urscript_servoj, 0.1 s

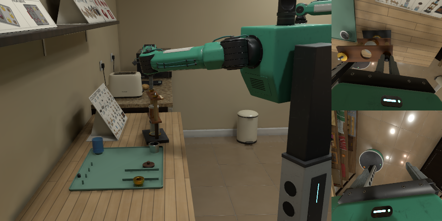R joints 17 115 -4 125 118 -87 30, 375 -446 1348, 0 0 -100, 0 -100 0, 110. L joints 80 35 -77 62 79 -93 90, 748 321 1150, 0 0 -100, 90 -44 0, 14. Torso joints 836. Camera -974 1066 1555, 86 -42 -29, -44 -90 -3
servoj([0.2918, 2.0158, -0.0649, 2.1768, 2.0615, -1.5248, 0.5149]) # right
rq_move(0) # right
servoj([1.4015, 0.6156, -1.3369, 1.0890, 1.3845, -1.6262, 1.5644]) # left
rq_move(223) # left
set_torso([0.836])

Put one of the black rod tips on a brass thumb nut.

servoj([0.2947, 2.0163, -0.0660, 2.1781, 2.0623, -1.5255, 0.5152]) # right
servoj([1.4001, 0.6169, -1.3372, 1.0908, 1.3830, -1.6247, 1.5653]) # left
rq_move(255) # left
